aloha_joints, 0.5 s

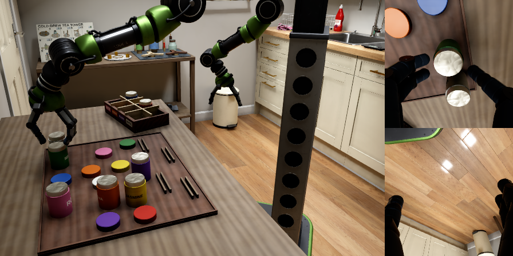R joints 3 -9 66 -9 -97 3, 246 -268 771, -2 -16 -99, 100 -1 -2, 126, tips 0 -75 146, 12 74 147, -12 74 147. L joints 46 24 51 24 -42 142, 500 611 915, -2 -1 -100, 94 35 -2, 52, tips 0 35 145, 12 -34 146, -12 -34 147. Torso joints 845. Base. Camera -155 1281 1308, 32 -86 -39, -94 -35 0
[0.800, 0.424, 0.898, 0.412, -0.738, 2.477, 0.41, 0.000, 0.035, 0.145, 0.012, -0.034, 0.146, -0.012, -0.034, 0.147, 0.056, -0.164, 1.148, -0.150, -1.699, 0.050, 1.00, 0.000, -0.075, 0.146, 0.012, 0.074, 0.147, -0.012, 0.074, 0.147, 0.845, 0.000, 0.000, 0.000]

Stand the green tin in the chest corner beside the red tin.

[0.802, 0.449, 0.800, 0.459, -0.666, 2.419, 0.42, 0.000, 0.036, 0.145, 0.012, -0.035, 0.146, -0.012, -0.034, 0.147, 0.056, -0.164, 1.149, -0.150, -1.698, 0.050, 1.00, 0.000, -0.075, 0.146, 0.012, 0.074, 0.147, -0.012, 0.074, 0.147, 0.845, 0.000, 0.000, 0.000]
